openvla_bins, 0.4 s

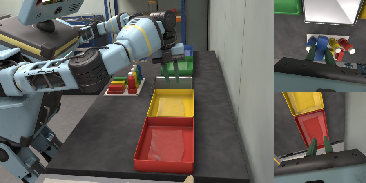R 126 -44 985, 21 91 36, 96 -12 -24, 24. L 14 -204 1598, 8 91 41, -35 41 -84, 29. Base. Camera 618, -8 -92 -39

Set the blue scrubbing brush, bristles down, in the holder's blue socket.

128 128 128 128 128 128 55 85 121 157 125 106 119 52 128 128 128
